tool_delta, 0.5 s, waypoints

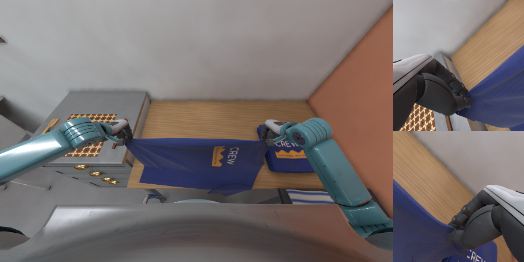R 297 495 307, 0 100 0, 0 0 100, 0, tips 11 32 125, 21 45 124, 4 49 126. L -300 495 308, 0 100 0, 0 0 -100, 0, tips 18 -35 125, 21 -51 126, 5 -50 125. Base. Head 0 55. Camera 1582, 0 82 57, 100 0 0

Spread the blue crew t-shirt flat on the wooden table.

R500523536500500500499t509541480i497478487m501486492 L500477537500500500500t502461480i497526486m499511493
